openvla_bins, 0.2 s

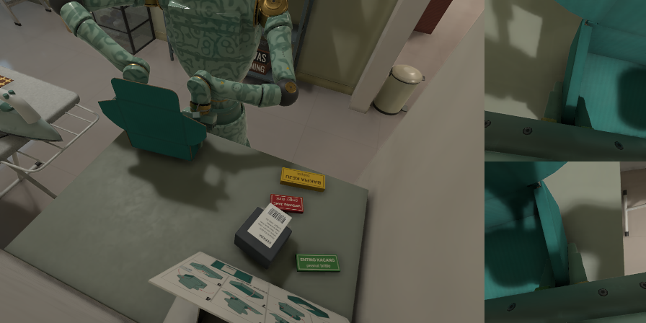R -374 -115 954, -14 85 51, -97 -23 12, 10. L -160 -64 931, -15 86 49, -97 -23 12, 10. Base. Camera 1532, 6 -61 -79

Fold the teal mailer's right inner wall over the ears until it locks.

128 128 128 128 128 128 22 128 128 128 128 128 128 21 140 140 125
